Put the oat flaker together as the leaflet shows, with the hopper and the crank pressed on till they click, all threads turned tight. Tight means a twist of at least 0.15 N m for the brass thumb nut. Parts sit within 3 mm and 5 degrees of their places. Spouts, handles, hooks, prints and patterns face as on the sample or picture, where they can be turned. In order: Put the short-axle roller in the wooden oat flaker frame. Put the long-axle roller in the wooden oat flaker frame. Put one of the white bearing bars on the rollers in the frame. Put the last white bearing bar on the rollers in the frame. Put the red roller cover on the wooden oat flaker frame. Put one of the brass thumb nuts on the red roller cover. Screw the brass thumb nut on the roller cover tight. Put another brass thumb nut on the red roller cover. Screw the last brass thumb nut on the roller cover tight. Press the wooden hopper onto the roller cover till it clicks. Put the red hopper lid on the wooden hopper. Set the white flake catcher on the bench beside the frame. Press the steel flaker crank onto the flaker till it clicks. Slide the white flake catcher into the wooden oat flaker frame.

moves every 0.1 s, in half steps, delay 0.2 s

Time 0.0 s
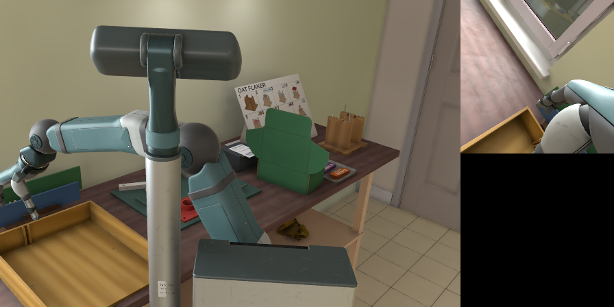C524 R379649489500600500408500539096t515488623i521606624m504606625e488586447

hold
R500496500
R500488500e500488500
R500476500e500474500
R502464500e500462500
R502456500e500458500
R500448500e500458500
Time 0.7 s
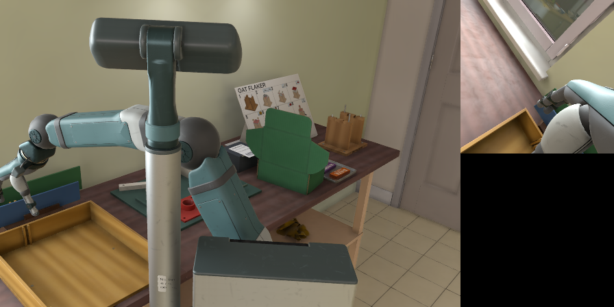C524 R379645489500600500408500539096t515488623i521606624m504606625e488583447

R500448500e500460500
R500458500e500460500
R500460500e500460500
R500462500e500460500
R502460500e500460500
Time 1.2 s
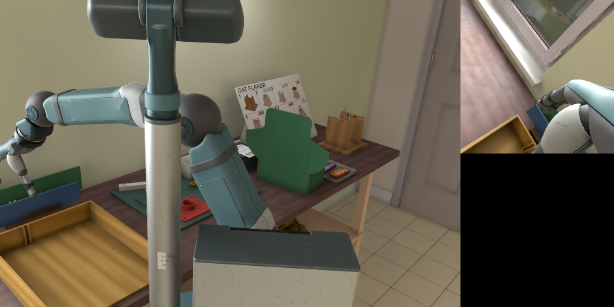C524 R379631489500600500408500539096t515488623i521606624m504606625e488570447

R502462500e500460500
R500462500e500460500
R500460500e500460500
R500460500e500460500
R500460500e500460500
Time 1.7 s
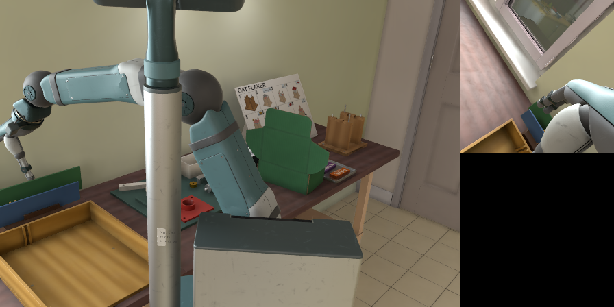C524 R379621489500600500408500539096t515488623i521606624m504606625e488561447

R500460500e500460500
R500462500e500460500
R502460500e500460500
R502462500e500460500
R500468500e500460500
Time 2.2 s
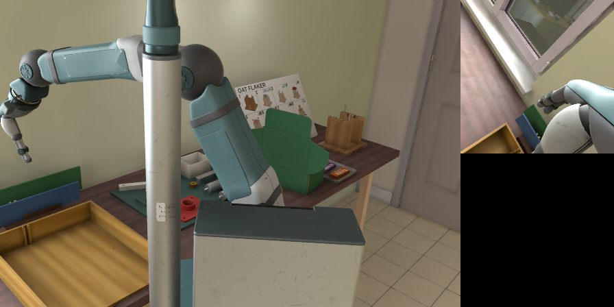C524 R379609489500600500408500539096t515488623i521606624m504606625e488548447

R500478500e498466500
hold
hold
hold
hold
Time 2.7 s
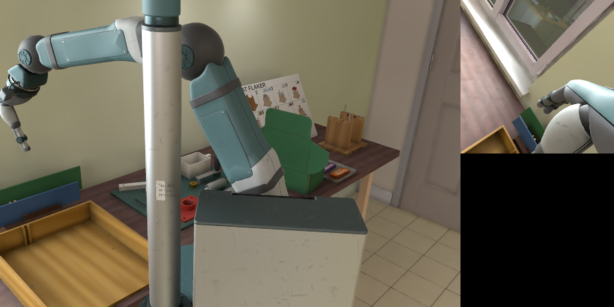C524 R379605489500600500408500539096t515488623i521606624m504606625e488541447

hold
R500514500t500510501i500490501m500489500
R500526500502500502500t500512501i500488501m500488500
R500520500t500513501i500487501m500488500
R502506500t500512500i500489500m500488500
R502500500500500500500t500512500i500489500m500488500
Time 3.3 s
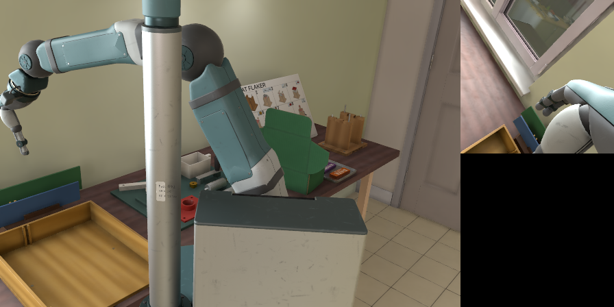C524 R379608489499600500408499539086t515496624i521597626m504598625e488542447

Rt500512500i500490500m500488500
Rt500504500i500499500m500499500
Rt501517498i500490499m500495499
Rt500503500i500496500m500496500
Rt500504500m500497500
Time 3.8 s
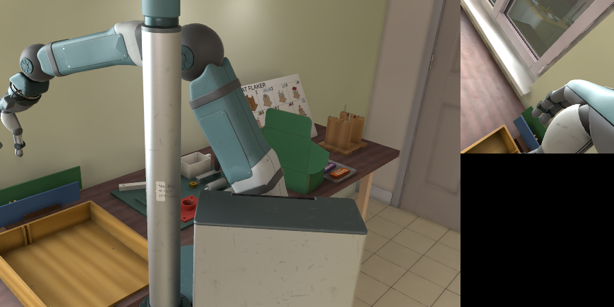C524 R379608489499600500408499539055t515512625i521582626m504582625e488542447

Rt499495500i500501500m500498500 B500500496
Rt500497500m500499500 B500500488
B500500476
R502500502 B500500465
R502500504 B500500454
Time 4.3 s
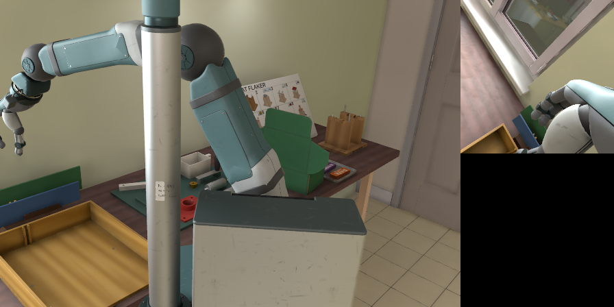C524 R380608491499600500408499540047t515516624i521578625m504579625e489542447

B500500446
B500500438
B500500432
B500500427
R502498502 B500500424
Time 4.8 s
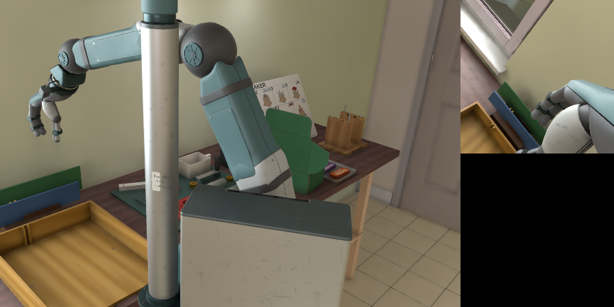C524 R396609516499600501417499556048t515515624i521578625m504578625e495542453

B500500422
B500500421
B500500423
B500500426
B500500432
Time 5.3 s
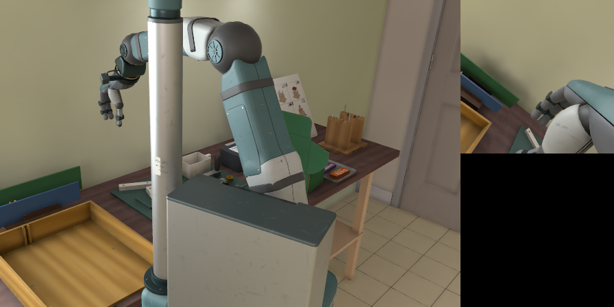C524 R430608548500600501437499578048t515515624i521578625m504578625e507542460

B500500438
R500500498 B500500446
B500500454
B500500465
R500500500 B500500475
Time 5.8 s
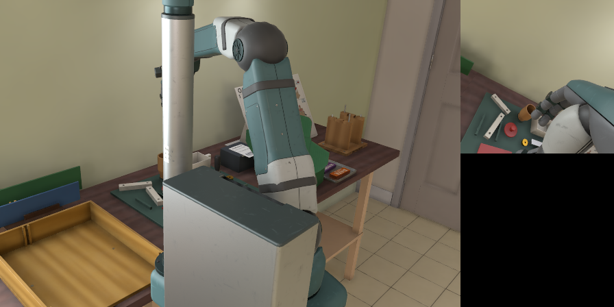C524 R466608567500600501458499591048t515515624i521578625m504578625e518542463

R498500500 B500500486
B502500496
B508500501
R500500500 B517500503
B527500504
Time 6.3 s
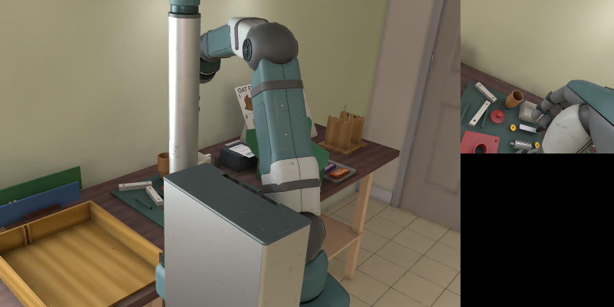C524 R478608571500600501466499594048t515515624i521578625m504578625e522542463

B536500505
B544500505
B551500506
B557500507
B562501507
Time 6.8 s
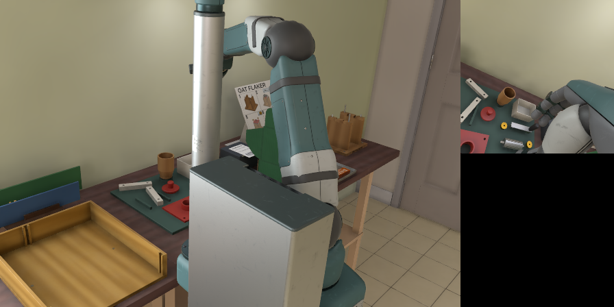C524 R488608581500600501464499593048t515515624i521578625m504578625e533542474

B566501508
B568501507
B568500506
B568500506
B566500507
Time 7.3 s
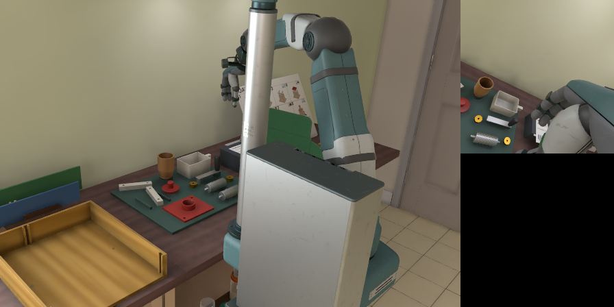C524 R509608603500600501462499592048t515515624i521578625m504578625e557542497

B562501508
B557501507
B551500505
B544500503
B537500504
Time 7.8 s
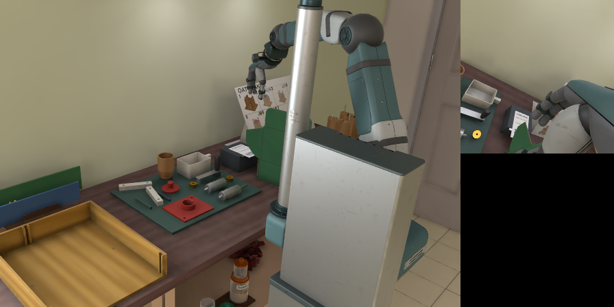C524 R530609626500600501459499591048t515515624i521578625m504578625e581542521

B528500503
B518500502
R500498498 B509500501
hold
hold
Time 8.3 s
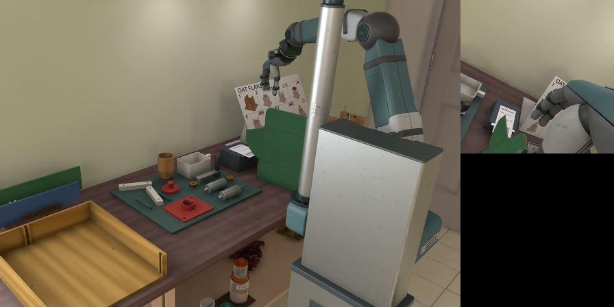C524 R541609639499600501458499591048t515515624i521578625m504578625e594542534

hold
hold
R479538493502494500500
R456576483506488501500
R447590480508488501500
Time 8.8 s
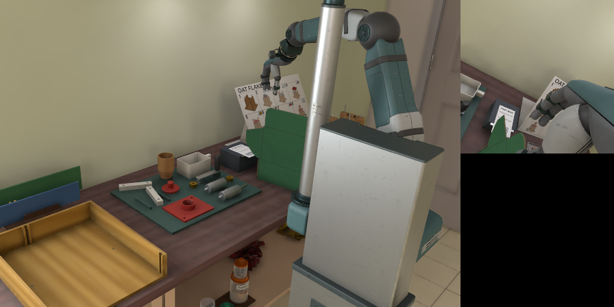C524 R541609639499600501458499591048t515515624i521578625m504578625e593542535

R449590480508488501500
R449590478508488501500
R447590478508488501500
R445588481506488501500
R447588480506488501500
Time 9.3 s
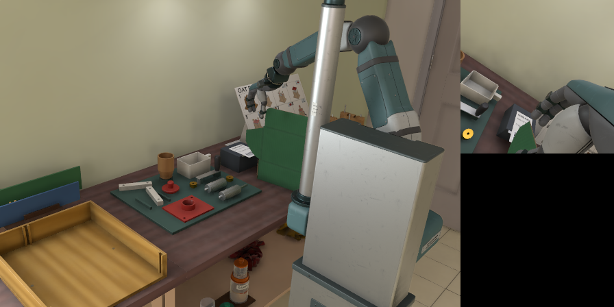C524 R529631634498600507448493585048t515515624i521578625m504578625e588545538

R447588478508488503500
R447590478508488503500
R447590480508488503500
R447588480508488503500
R449588478506488503500
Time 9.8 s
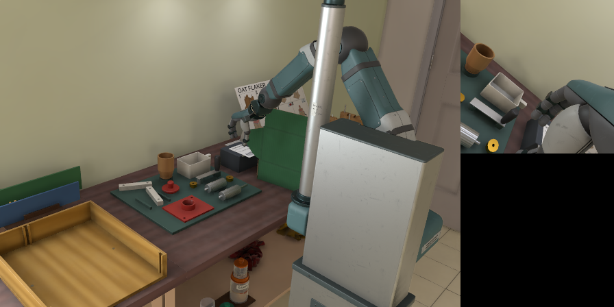C524 R513658629495599514438486577048t515515624i521578625m504578625e575556547

R449586480506488503500
R458572483506490501500
R468554486504492501500
R479534491
R487520494502498502500
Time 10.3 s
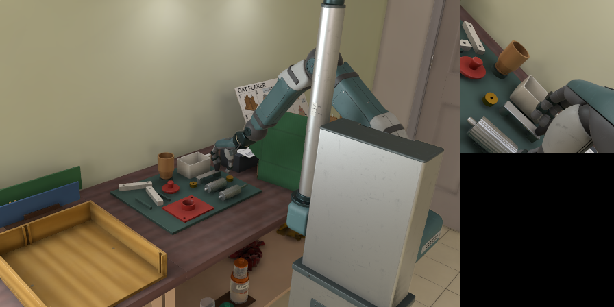C524 R501679625492598519431481570048t515515624i521578625m504578625e566567552

R494508497
hold
hold
R500522500
R498546500
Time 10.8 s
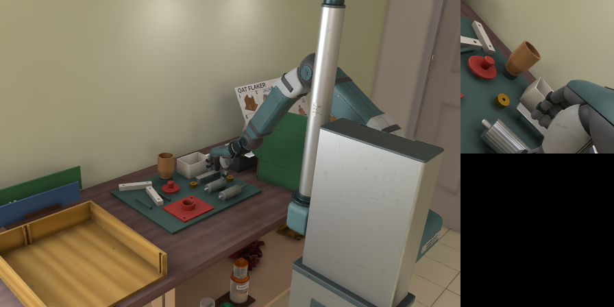C524 R498684624491597521430479568048t515515624i521578625m504578625e563571553

R496550500
R498542498
R500528498
R500516500
R500508500500500500500
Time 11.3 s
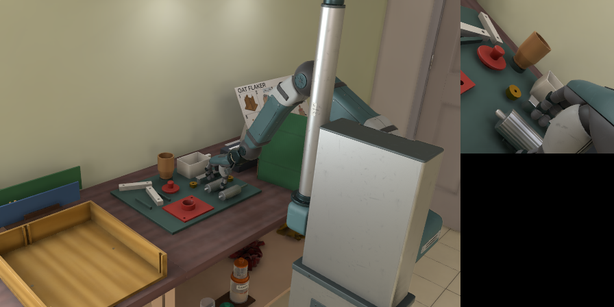C524 R497695623491597520430479568048t515515624i521578625m504578625e560579556

hold
hold
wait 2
Rt500512500i500488500m500488500
hold
Rt500511500i500488500m500488500
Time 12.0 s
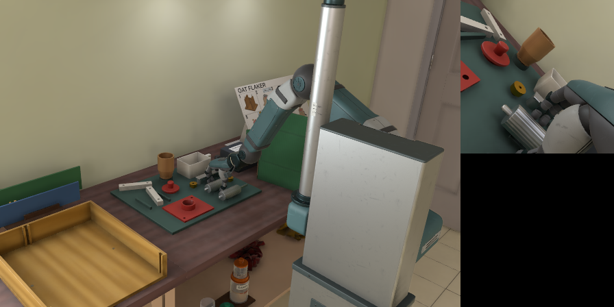C524 R497696624491597520430479568048t515515624i521578625m504578625e560580556

Rt500507500i500493500
Rt500505499i500496499m500498499
Rt501513496i499492497m500496497
Rt502519494i499488496m500494497
hold
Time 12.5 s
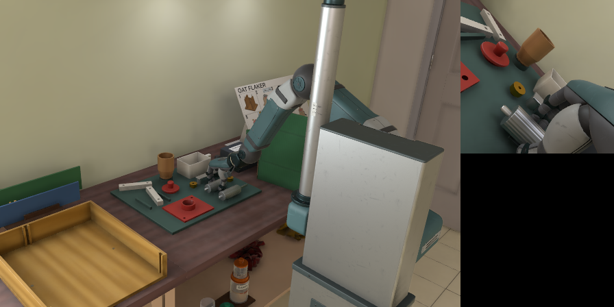C524 R497696624491597520430479568029t515524625i521568626m504568626e560580556

Rt502519495i500486496m500492498
hold
hold
R502474500
R502446500
R502420498502500504500
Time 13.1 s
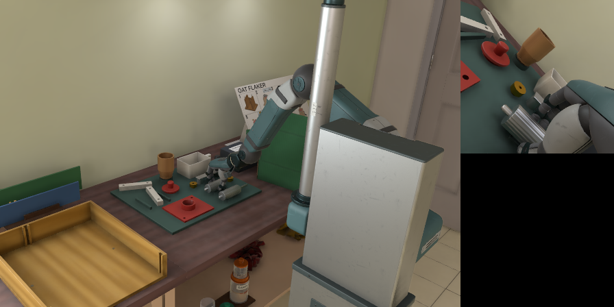C524 R497696623491598520429479568028t515525624i521568625m504568626e560580556

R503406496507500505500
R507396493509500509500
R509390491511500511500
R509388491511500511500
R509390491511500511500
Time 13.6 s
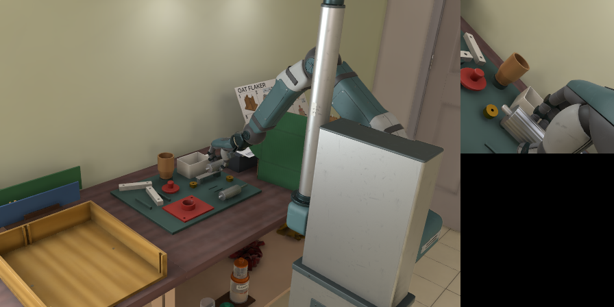C524 R498670622485595527431470566028t516525624i521568625m504568625e567562548

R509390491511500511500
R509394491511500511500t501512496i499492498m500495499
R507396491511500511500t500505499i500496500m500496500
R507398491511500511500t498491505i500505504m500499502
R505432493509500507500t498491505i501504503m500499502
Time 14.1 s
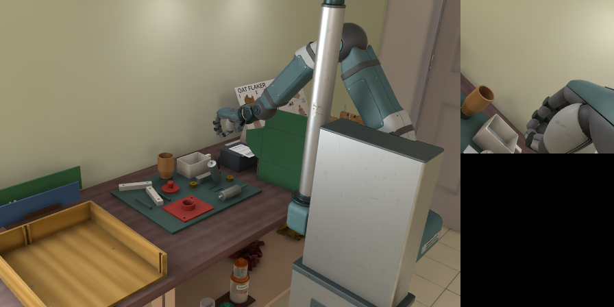C524 R500640620475589537435456562000t517543620i520555622m504559623e578547535

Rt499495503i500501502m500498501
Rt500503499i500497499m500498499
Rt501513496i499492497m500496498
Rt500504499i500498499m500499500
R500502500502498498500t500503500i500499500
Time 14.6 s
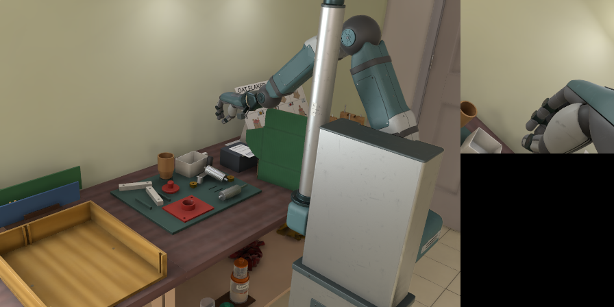C524 R500631620473587541437452560001t516540623i521555624m504557624e581544531

R497514504504494485500t500493501i500506501m500506501
R495526507505488473500t500483502i500516502m500515501
R493530509506484467500t500477501i500521501m500517500
R493532509506484467500t500481501m500515500
R495532507506482469500i500509500
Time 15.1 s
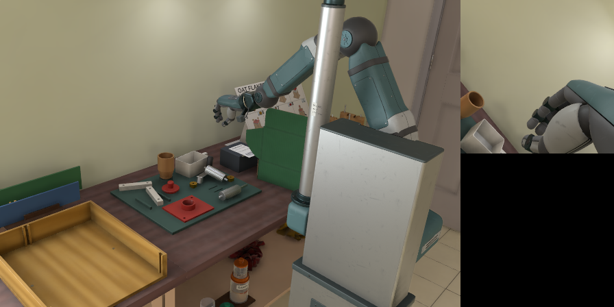C524 R500635621482589542427459555018t515532624i521564625m504566625e580545533

R495532507506482469500
R493530509507480471500
R493532509505480471500
R495532507505480471500
R495532507505478471500
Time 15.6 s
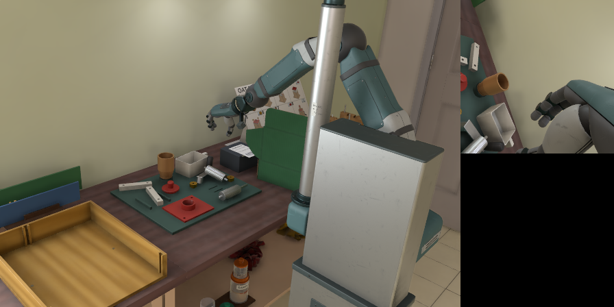C524 R499645624503589546408483537045t515517624i521577626m504577625e574551538

R495532507505478471500
R495532509505478473500
R495532509505476473500
R495532509503476473500
R497532508503476473500
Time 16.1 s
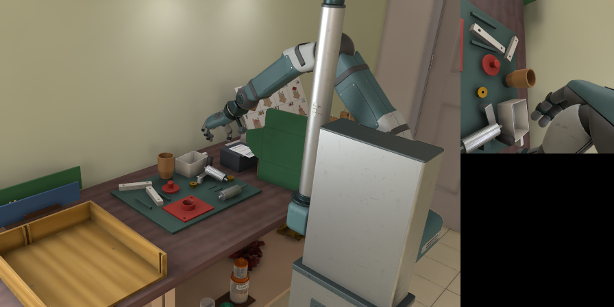C524 R498653626514585551402506518045t515517624i521577626m504577625e570556542

R497532506503476473500
R497532506501474476500
R495532509501474476500
R495532509501474476500
R497534508501472476500
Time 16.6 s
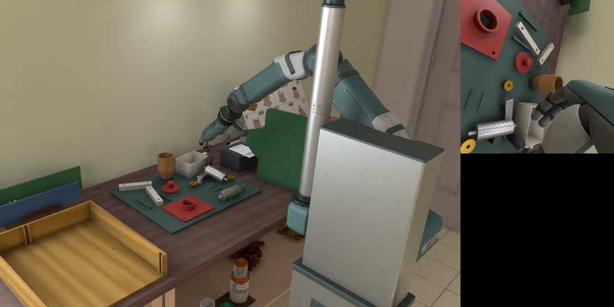C524 R497662629522578558406532493045t515517624i521577626m504577625e564565548

R497534506499472478500
R497532506499472478500
R499532508499472478500
R499532508497472478500
R497532508498472480500
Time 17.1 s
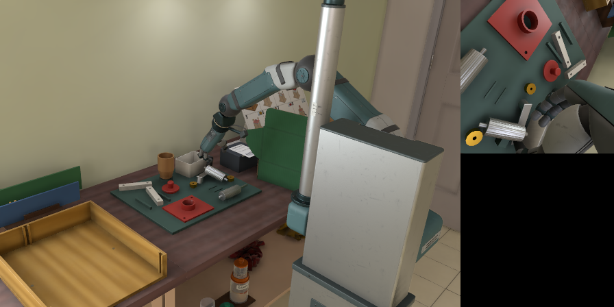C524 R496671631522574564420551469045t515517624i521577626m504577625e559575553

R497534508498470480500
R499534508496470480500
R499532510496470480500
R499532510496470482500
R499530508494472485500
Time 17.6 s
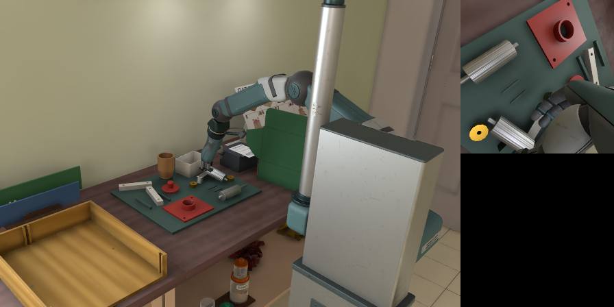C524 R496680633518572567441562449045t515517624i521577626m504577625e556585556

R501522506495478489500
R501514506497486492500
hold
R500500500500498500500
hold
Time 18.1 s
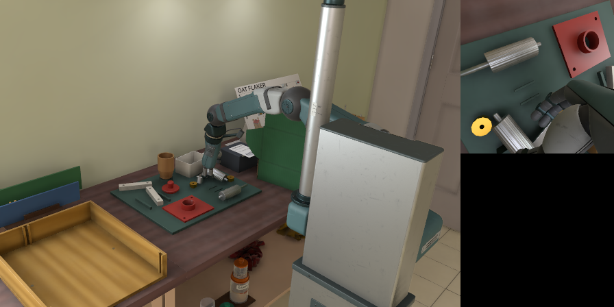C524 R495686635513573567460566436045t515517624i521577626m504577625e553597559

hold
R504518516500502500500
R506536532500504500500
R506536534500506500500
R505526526
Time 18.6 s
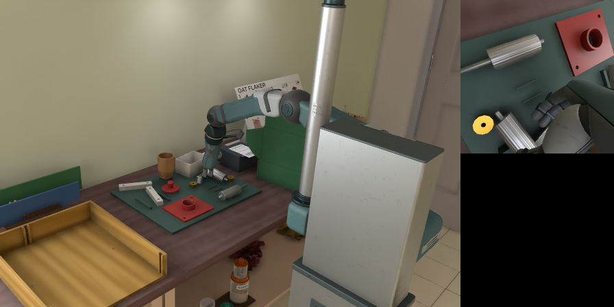C524 R496689639514573567459566437045t515517624i521577626m504577625e553603561

R504516516
R503510510
hold
hold
hold
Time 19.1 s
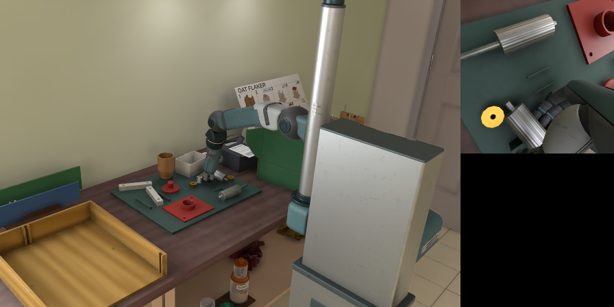C524 R497694643515573567458566437045t515517624i521576626m504577625e554612563

R500502500500502500500t500511500i500490500m500491500
Rt500513500i500487500m500488500
Rt500513500i500490500m500488500
Rt500511500i500502499m500501500
R502496504t500506498i500492498m500498499
Rt501514495i500485496m501494497
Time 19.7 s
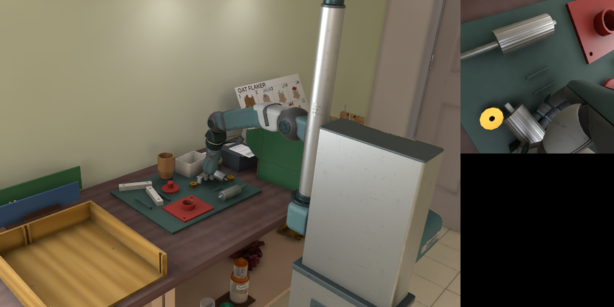C524 R496694642515573566458565437029t515525625i521571627m504569626e554613563

Rt502520492i499477494m501489496
hold
Ri499481494m500491497
hold
hold
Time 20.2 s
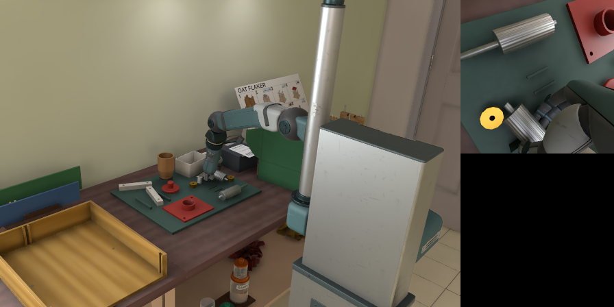C524 R496694643515573566458566437028t515527624i521570626m504570625e554613563

R502474502
R502450500
R501434494502504504500
R498426486503508506500
R497420474505516511500
R497418462508526517500
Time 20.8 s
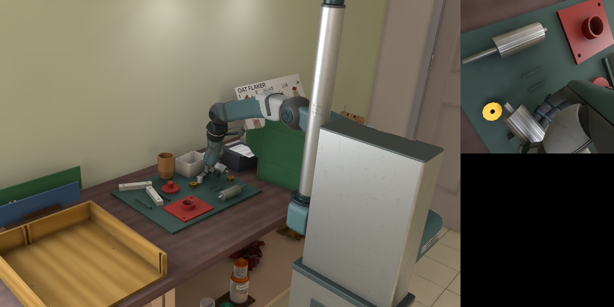C524 R497684642515573567455565439028t515527624i521570625m504569625e555605562

R501418456507528521500
R499418456507528521500
R499420458505528522500
R499422458503528522500
R499422458503526524500
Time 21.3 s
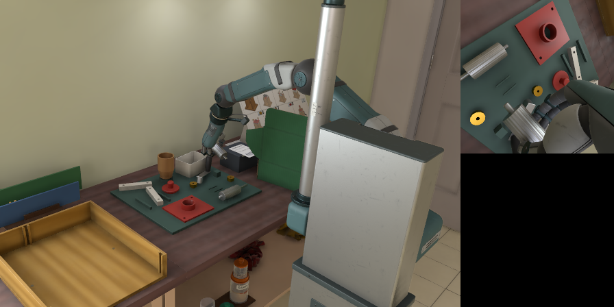C524 R496660631519572567429558459028t516527624i521570625m504569625e561571551

R497420458503526524500
R499420458501526526500
R499422460501526526500
R499422460499524526500
R501422460499524526500
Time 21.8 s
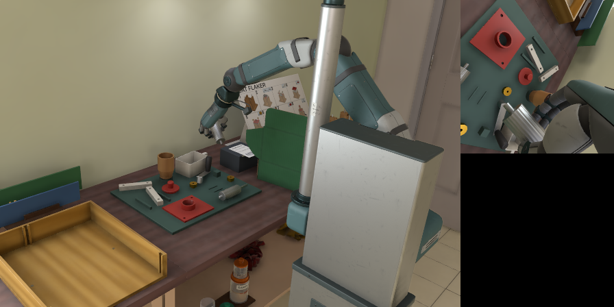C524 R496642621518574564412541478028t516526624i521570625m504569625e568556540

R501422460497522527500
R501422460497522529500
R501422460495520529500
R501424462495520529500
R500436468495516525500
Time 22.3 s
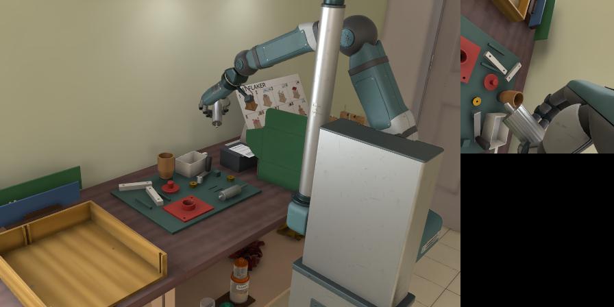C524 R496619609510580559401513499028t516526624i521569625m504568625e581542525

R501452476496512519500t501523493i500483496m500493498
R500468486497506512500
R501482490499504506500
R501490496
hold
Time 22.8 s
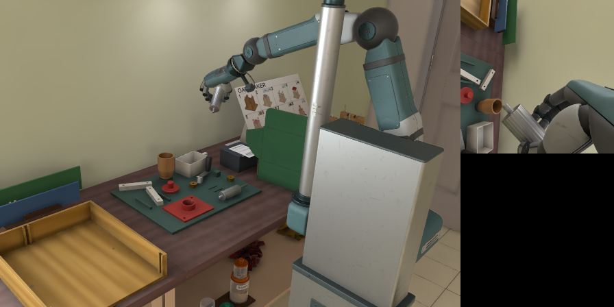C524 R496608603503583556400497509028t516526624i522569626m504569625e587538519

hold
R500498498
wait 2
B501500500
B505500500
B511500500
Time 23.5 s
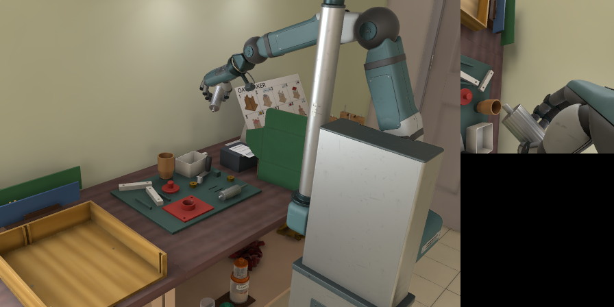C524 R496608603503583556400497509028t516526624i522569626m504569625e587538518

B517500500
B522500500
B527500501
B532500501
B538500501
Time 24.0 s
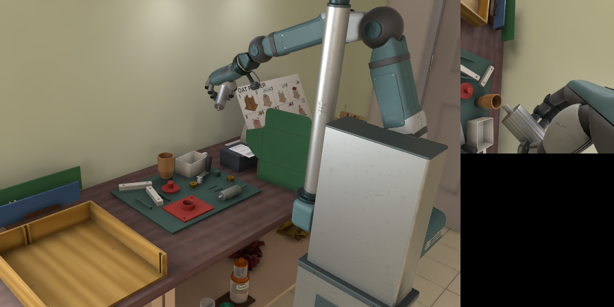C524 R500608608503583556400497509028t516526624i522569626m504569625e592538523

B543500500
B547500500
B551500501
B555500501
B559500501
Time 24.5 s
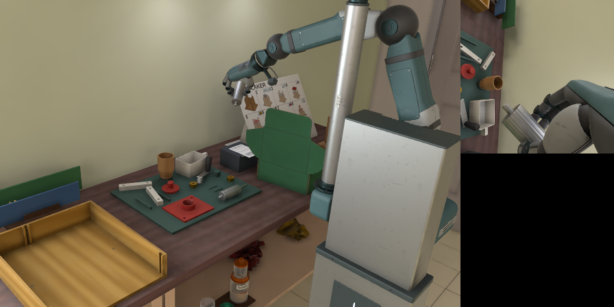C524 R515608623503583556400497509028t516526624i522569626m504569625e607538539

B562500501
B565500501
B567500501
B569500501
B571500501
